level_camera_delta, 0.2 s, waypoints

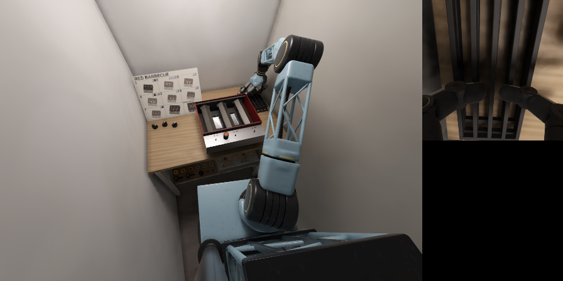R 342 745 909, 1 100 0, -96 0 -27, 16, tips 0 -21 158, 30 125 157, 0 18 160, -30 122 159. Base. Camera 795, 0 84 54, 100 0 0

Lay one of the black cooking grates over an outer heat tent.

R498518503500501500502t500499500i500499500m500501500r500504496 B501500500
